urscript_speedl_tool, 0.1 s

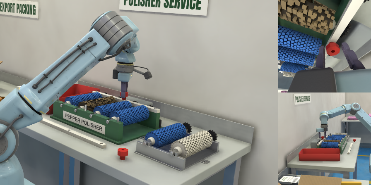R -37 306 1303, 0 100 0, 11 0 99, 41. Camera 404, 2 22 98, 100 -7 0

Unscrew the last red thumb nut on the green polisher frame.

speedl(in_tool([0.029, 0.011, -0.010, -0.03, 0.07, 2.04]), a=5)
rq_move(108)
